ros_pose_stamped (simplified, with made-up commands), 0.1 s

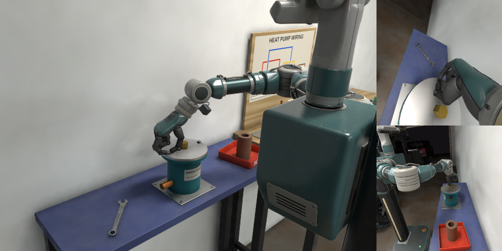R 512 -3 928, -1 -1 -100, 38 92 -1, 2, tips 18 34 106, 19 58 108, 7 44 63, -10 41 57, -22 41 51. Camera -198 606 1407, 66 -65 -38, -69 -72 2
pose: {position: {x: 0.5120, y: -0.0029, z: 0.9276}, orientation: {x: -0.195, y: -0.981, z: 0.004, w: 0.004}}
gripper: {position: 0.0018}
thumb: {thumb_x: 0.0176, thumb_y: 0.0344, thumb_z: 0.1059}
index: {index_x: 0.0186, index_y: 0.0581, index_z: 0.1080}
middle: {middle_x: 0.0065, middle_y: 0.0443, middle_z: 0.0633}
ring: {ring_x: -0.0096, ring_y: 0.0411, ring_z: 0.0573}
little: {little_x: -0.0217, little_y: 0.0414, little_z: 0.0514}

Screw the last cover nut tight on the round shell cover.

pose: {position: {x: 0.5111, y: -0.0026, z: 0.9273}, orientation: {x: -0.350, y: -0.937, z: 0.003, w: 0.005}}
gripper: {position: 0.0006}
thumb: {thumb_x: 0.0184, thumb_y: 0.0426, thumb_z: 0.1024}
index: {index_x: 0.0202, index_y: 0.0493, index_z: 0.1029}
middle: {middle_x: 0.0065, middle_y: 0.0447, middle_z: 0.0626}
ring: {ring_x: -0.0101, ring_y: 0.0418, ring_z: 0.0565}
little: {little_x: -0.0215, little_y: 0.0417, little_z: 0.0506}
